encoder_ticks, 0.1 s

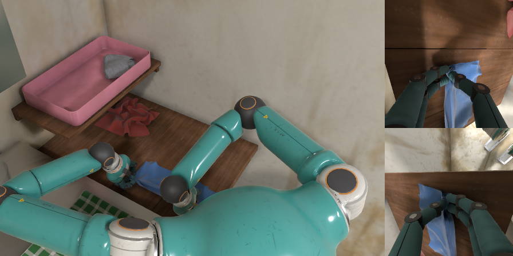R joints 111 12 -93 111 -102 98 170, 320 28 848, 32 -32 -89, -61 65 -46, 0, tips 0 -12 145, 12 3 145, -12 3 147. L joints 75 77 -69 118 -107 52 16, 487 194 847, 31 -32 -90, 61 -66 44, 0, tips 0 8 146, 12 -7 147, -12 -6 147. Torso joints 443. Base. Camera -356 243 1848, 70 -22 -68, -28 -96 2
3309,2190,993,3316,892,3167,3978,0,0,-12,145,12,3,145,-12,3,147,2897,2922,1268,3394,835,2637,2229,0,0,8,146,12,-7,147,-12,-6,147,443,0,0,2048

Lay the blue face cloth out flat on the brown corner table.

3309,2193,993,3317,891,3166,3977,0,0,4,138,12,-7,141,-12,-10,140,2898,2920,1268,3392,835,2640,2229,0,0,-9,138,12,7,141,-12,7,141,443,0,0,2048
